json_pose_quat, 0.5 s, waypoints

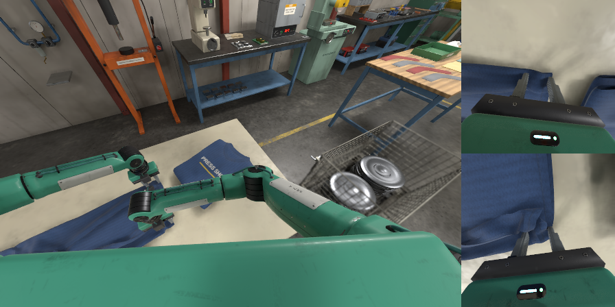R 310 262 816, 0 0 -100, 46 -89 0, 41. L 502 360 819, 0 0 -100, 46 -89 0, 41. Base. Head -3 52. Camera 129 -1 1499, 62 -3 -78, -5 -100 0
{"right": {"position": [0.310, 0.262, 0.816], "rotation": [0.002, -0.971, -0.239, -0.001], "gripper": 0.041}, "left": {"position": [0.502, 0.360, 0.819], "rotation": [0.001, 0.971, 0.239, 0.000], "gripper": 0.041}, "base": [0.000, 0.000, 0.000], "head": [-0.050, 0.900]}

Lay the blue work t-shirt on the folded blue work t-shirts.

{"right": {"position": [0.309, 0.266, 0.814], "rotation": [0.002, -0.971, -0.239, 0.000], "gripper": 0.035}, "left": {"position": [0.500, 0.364, 0.817], "rotation": [0.002, 0.970, 0.242, 0.000], "gripper": 0.035}, "head": [-0.052, 0.899]}
